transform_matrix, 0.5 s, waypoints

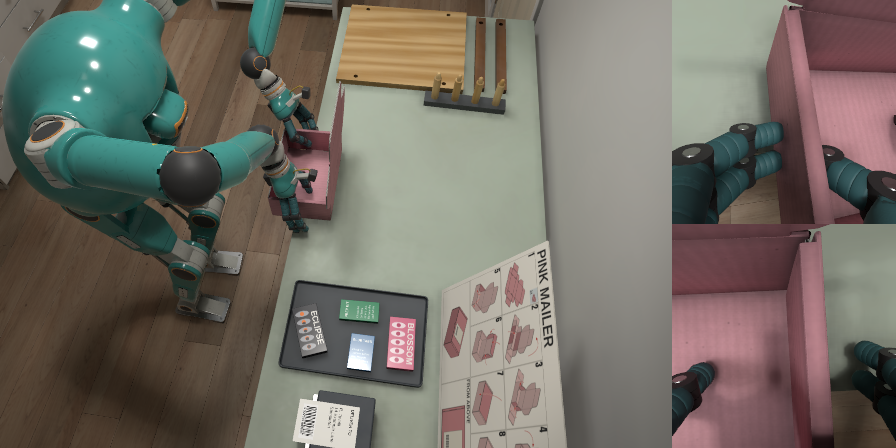R 475 -97 23, 32 -6 -94, 2 -100 7, 100, tips 0 -60 145, 12 58 147, -12 58 146. L 451 106 36, 55 -26 -80, -13 -97 23, 6, tips 0 15 143, 12 -8 144, -12 -8 144. Base. Camera 692 -752 1095, -11 50 -86, 99 16 -3
right matrix: 0.946 0.018 0.324 0.475 0.038 -0.998 -0.056 -0.097 0.322 0.065 -0.944 0.023; gripper: 0.100; thumb: 0.000 -0.060 0.145; index: 0.012 0.058 0.147; middle: -0.012 0.058 0.146
left matrix: 0.826 -0.128 0.549 0.451 0.022 -0.966 -0.258 0.106 0.563 0.225 -0.795 0.036; gripper: 0.006; thumb: 0.000 0.015 0.143; index: 0.012 -0.008 0.144; middle: -0.012 -0.008 0.144
base: 0.000 0.000 0.000

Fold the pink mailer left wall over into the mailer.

right matrix: 0.948 0.013 0.318 0.474 0.043 -0.995 -0.086 -0.100 0.316 0.095 -0.944 0.017; gripper: 0.084; thumb: 0.000 -0.052 0.146; index: 0.012 0.058 0.146
left matrix: 0.825 -0.160 0.542 0.452 0.021 -0.950 -0.313 0.105 0.565 0.269 -0.780 0.039; gripper: 0.001; thumb: 0.000 0.001 0.138; index: 0.012 0.004 0.140; middle: -0.012 0.003 0.141
